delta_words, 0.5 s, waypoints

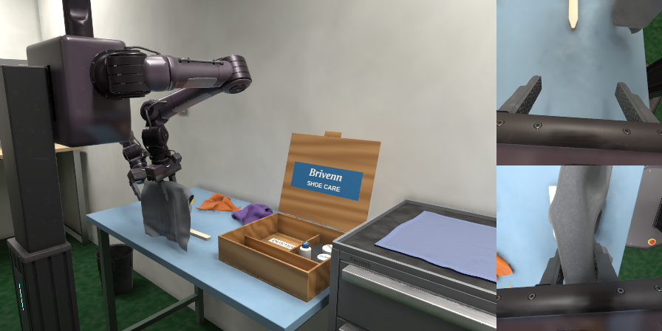R -265 345 1145, 14 98 16, -57 21 -79, 34. L -388 412 1365, 48 75 -46, -69 0 -72, 99. Base. Camera 523, 0 21 98, 100 0 0

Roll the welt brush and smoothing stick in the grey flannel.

R left 2 up 24 near 17 tipnear 6 ccw 20 tipleft 1 close 6 L right 19 near 15 tipaway 1 tipleft 1 close 20 B500500500
